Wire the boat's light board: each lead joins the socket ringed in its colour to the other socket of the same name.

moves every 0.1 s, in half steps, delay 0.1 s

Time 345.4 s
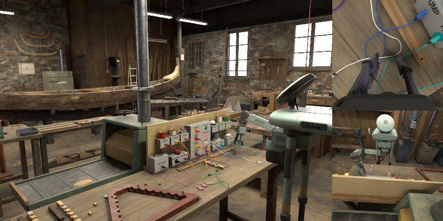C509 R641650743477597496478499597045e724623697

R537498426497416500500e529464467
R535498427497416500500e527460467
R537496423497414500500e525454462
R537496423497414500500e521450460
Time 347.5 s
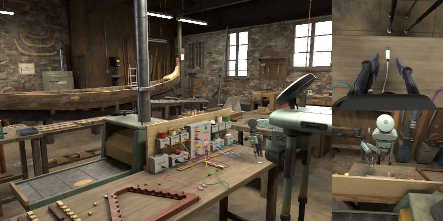C509 R665657695516597484429500430045e740606675

R500530500
R500542500e504520505
R500542500e503516503
R500532500
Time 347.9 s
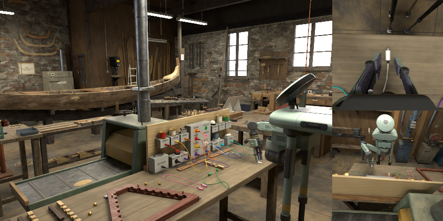C509 R665665695516597483429500430030e741610675

R500518500
hold
R500504500498500501478
hold
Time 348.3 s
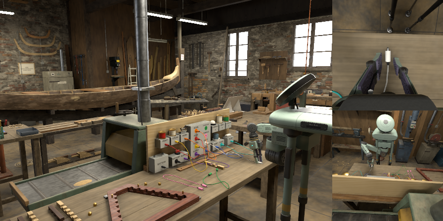C509 R665667695516597484429500430030e741611676

hold
hold
hold
hold
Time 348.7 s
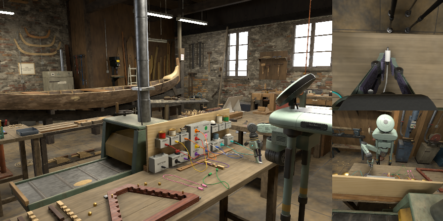C509 R665667695516597483429500430013e741611676

hold
hold
R499482498
R499456498e496478495
R500420500e494458490
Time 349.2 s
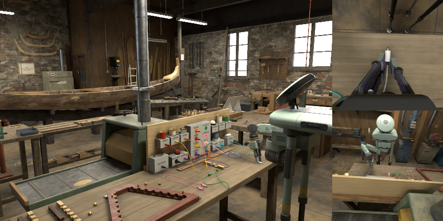C509 R665666695516597483429499430013e741611676

R500394500e485446489
R497388508500506500500e482446492
R492400518499516498500e476446497
R483426536499534498500e472462514
